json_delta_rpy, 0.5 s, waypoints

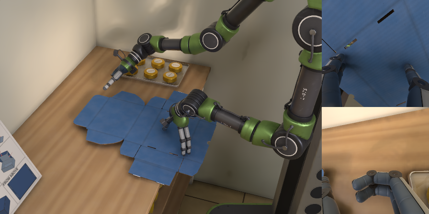R 684 -452 21, 65 -8 -76, -25 -96 -12, 65, tips 0 -104 126, 12 -22 97, -12 -22 98. L 410 -47 17, 8 -2 -100, 51 -86 6, 126, tips 0 75 145, 12 -75 146, -12 -76 146. Base. Camera 524 1234 1094, -3 -81 -59, -100 2 4

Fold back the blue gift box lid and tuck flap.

{"right": {"position": {"x": 11.3, "y": 25.3, "z": -1.6}, "rotation": {"roll": 0.3, "pitch": 0.2, "yaw": 0.5}, "thumb": {"thumb_x": 0.0, "thumb_y": -0.6, "thumb_z": 0.4}, "index": {"index_x": 0.0, "index_y": 0.1, "index_z": 0.0}, "middle": {"middle_x": 0.0, "middle_y": -0.1, "middle_z": -0.2}}, "left": {"position": {"x": -4.0, "y": 1.1, "z": -2.4}, "rotation": {"roll": -3.6, "pitch": -9.0, "yaw": 0.2}, "thumb": {"thumb_x": 0.0, "thumb_y": -0.5, "thumb_z": 0.7}, "index": {"index_x": 0.0, "index_y": 2.4, "index_z": 0.9}, "middle": {"middle_x": 0.0, "middle_y": 2.4, "middle_z": 1.0}}, "base": {"forward": 0.1, "left": 0.1, "turn_left": 0.0}}
